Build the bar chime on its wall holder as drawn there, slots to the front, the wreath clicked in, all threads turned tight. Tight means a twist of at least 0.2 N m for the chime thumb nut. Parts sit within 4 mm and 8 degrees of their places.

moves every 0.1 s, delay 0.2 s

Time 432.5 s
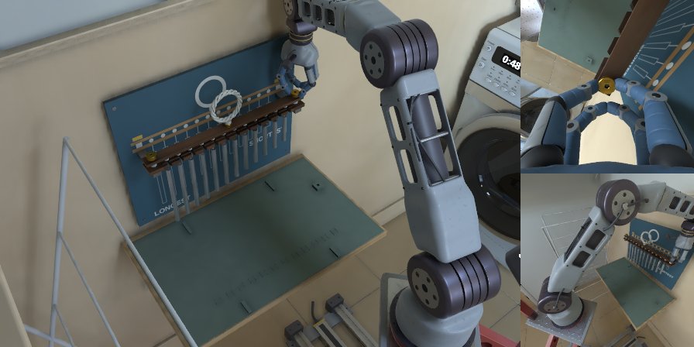C546 R525706531500600500422500562017t518484646i518517646m482505641r482495641e561624445

R504499492500560501500
R501499491500560501500
R499499491500559501500
R497499491500559501500
R496499492500558500500
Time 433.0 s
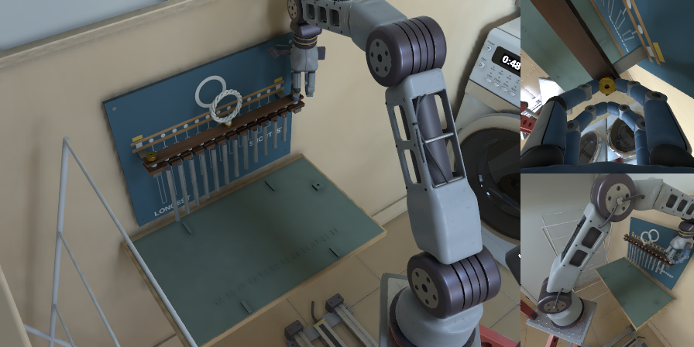C546 R527706527500600500518500598017t518484646i518517646m482505641r482495641e563621442

R495499493500551500500
R496499495500543501500
R496499497500534501500
R497499498500526500500
R498499499500515500500
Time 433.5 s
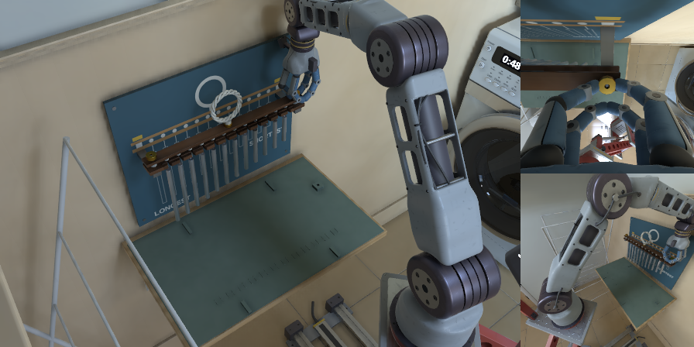C546 R525706524500600500586500550017t517484645i518517646m482505641r482495641e562619440

hold
hold
Rt502531482i499456470
Ri499456470
Ri499456470
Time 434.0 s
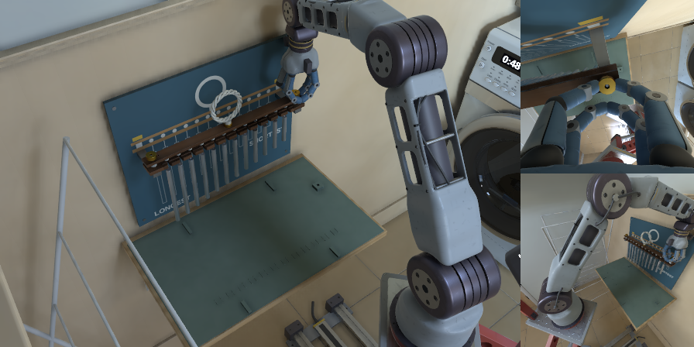C546 R524706523500600500592500539017t517484645i518517646m482505641r482495641e562619440

R500498500i498456470
Ri498456470
Ri498456470
Ri498456470
Ri498456470
R500498500500506500500i498456470
R498498499500516501500i498456470
R497498499500524501500i498456470
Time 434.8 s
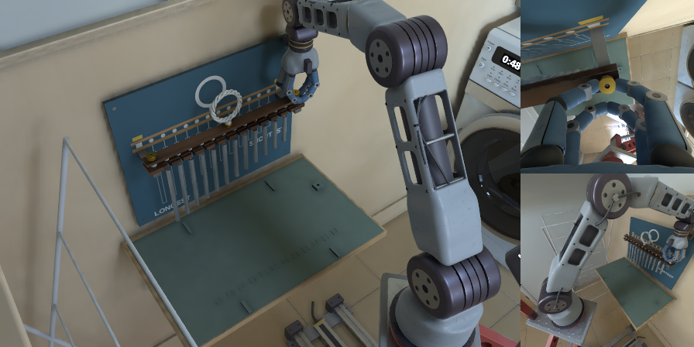C546 R524706523500600500593500537017t518484645i518517646m482505641r482495641e562619440

R496498499500527500500i498456470
R497498499500521500500i498456470
R499498500501511500500i498456470
R500498500i498456470
Ri498456470
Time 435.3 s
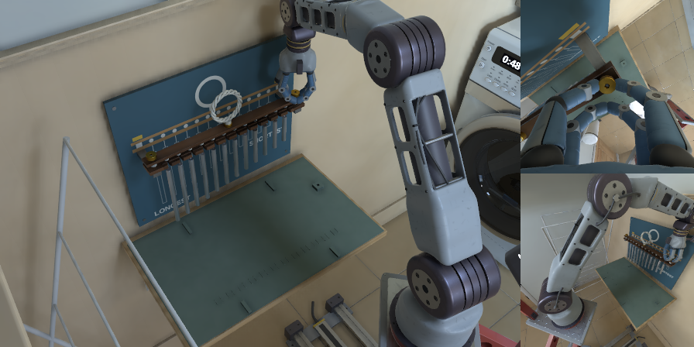C546 R523706523500600500600500502017t518484646i518517646m482505641r482495641e561620440

Ri498456470
Ri498456470
Ri498456470
Ri498456470
R501497500i498456470
Ri498456470
Ri498456470
Ri498456470
R500497500500503500500i498456470
R499497500500512500500i498456470
R497497500500522500500i498456470
R496497500501526500500i498456470
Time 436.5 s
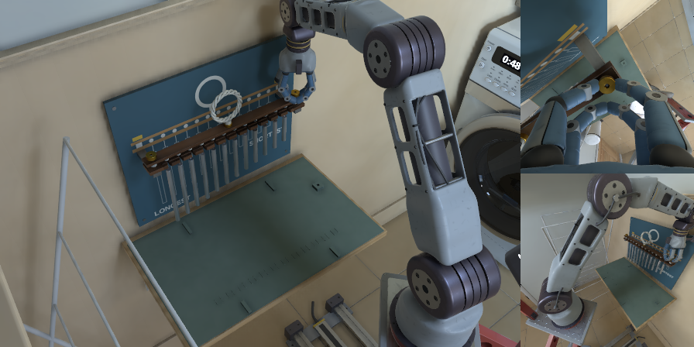C546 R522706523500600499600500496017t518484646i518517646m482505641r482495641e561620440

R497498501501526501500i498456470
R498498501501517501500i498456471
Ri498456471
Ri498456471
Ri498456471
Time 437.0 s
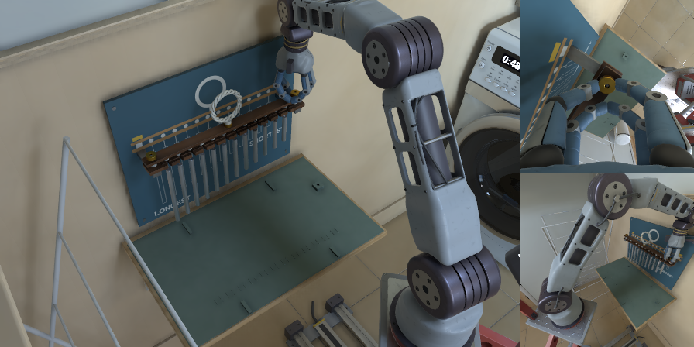C546 R521706523500600500594500465017t517484646i518517646m482505641r482495641e560620440

R500498500500504500500i497456471
R499498500500512500500i497456471
R498498501500522500500i497456471
R497498502500527500500i497456471
R497498502500526500500i497456471
R498498501501517500500i497455471
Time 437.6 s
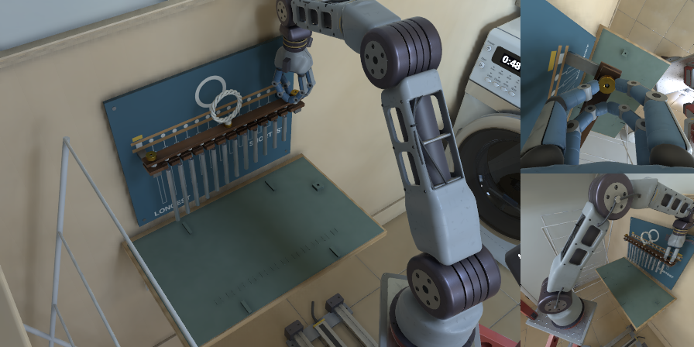C546 R520706524500600499582500443018t517483646i518517646m482505641r482495641e560621441

Ri497455471
Ri497455470
R500498500500502500500i497455470
Ri497455470
Rt502525488i497464480m500476485r500524485
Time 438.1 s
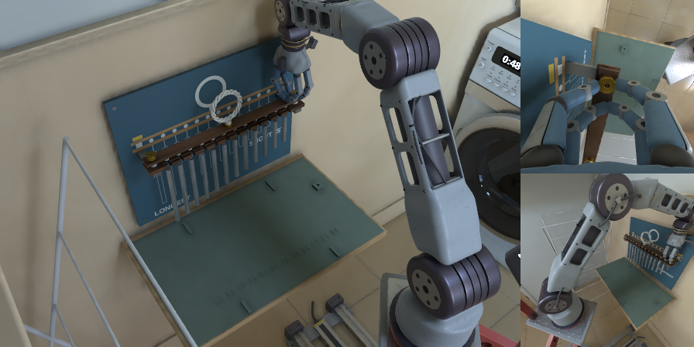C546 R519705524500600500574500433018t517483646i518517646m482505641r482495641e560621441

R500497500t501509497i499486495m500491496r500509496
Rt500499500i500500501m500499500r500500501
Ri500501500m500500499r500499500
Rt500500499m500500499
Rt500500499i500500499m500500499r500500499
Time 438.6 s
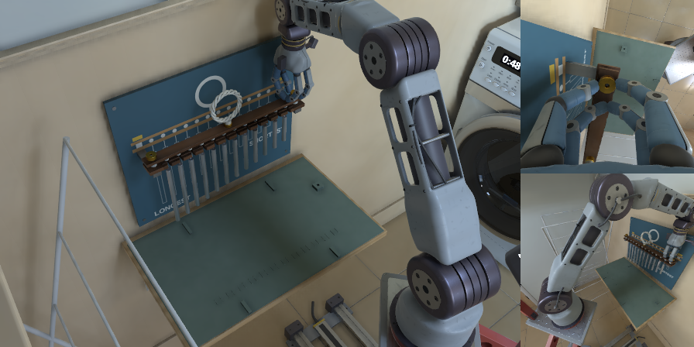C546 R519705524500600500573500432023t517481646i518520648m482506643r482493643e560621441

R500499499t500498499i500501499m500502500r500498499
R501494499t501493500i500505499m500510502r500490502
R502488499t501489500i500509499m500517503r500483503
R506482493t501488501i500511500m500521504r500480504
R511479484t501489501i500511501m500519503r500481503
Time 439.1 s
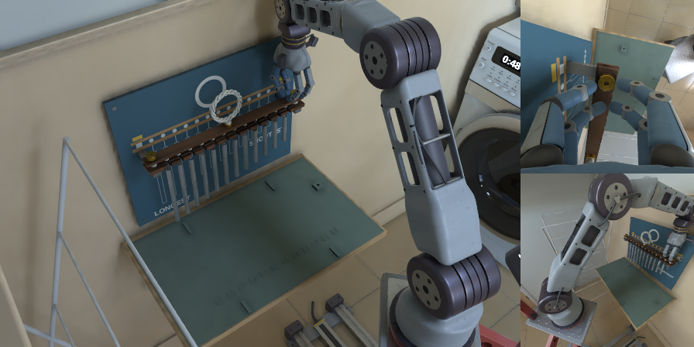C546 R520702524500600500573500432034t517474646i518524646m482515644r482485644e560620440

R519480473500499500500t501489500i500511500m500517501r500483501
R524484466t501489500i500512500m500515500r500485500
R526486463t500493500r500490500
R523488466500499500500t500497500m500506500
R517491475
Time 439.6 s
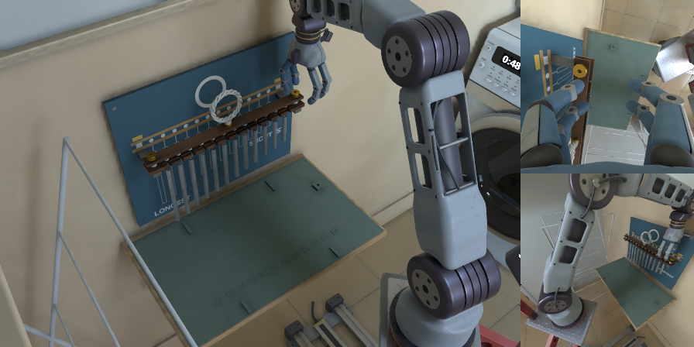C546 R530693510500600500573501432068t519457646i518541647m482540646r482460646e568610425

R510494485
R505498493
hold
hold
hold
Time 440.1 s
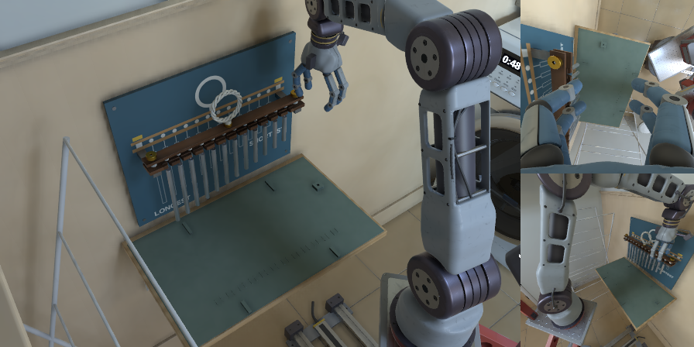C546 R535690502500600500574501433070t518457646i518543647m482543646r482458646e572605417

hold
hold
R500501500
R499502500
hold
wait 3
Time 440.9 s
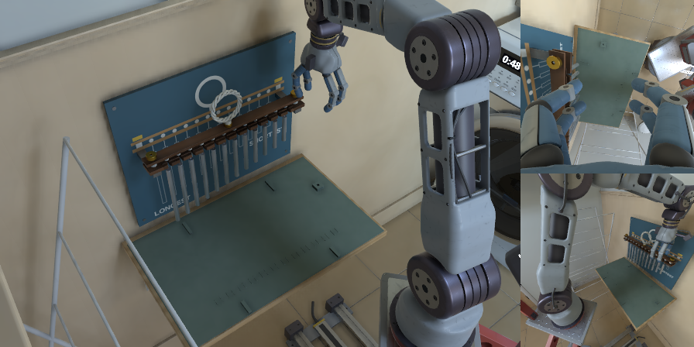C546 R535691502500600500574500433070t518457646i518543647m482543646r482458646e572606418

hold
hold
hold
hold
hold
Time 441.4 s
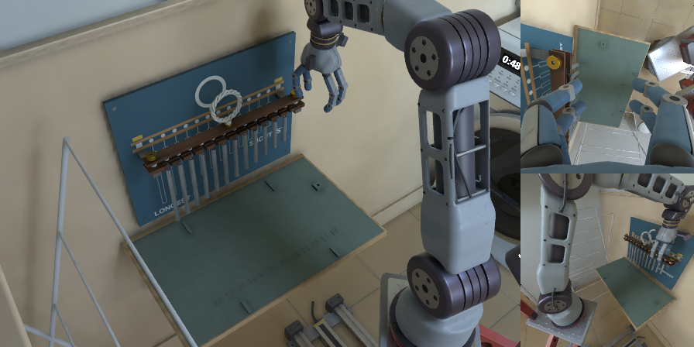C546 R535691502500600500574500433070t518457646i518543647m482543646r482458646e572606418

hold
hold
hold
hold
hold
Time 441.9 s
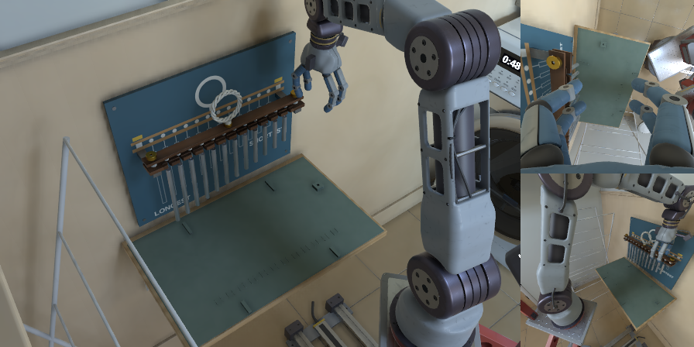C546 R535691502500600500574500433070t518457646i518543647m482543646r482458646e572606418

done
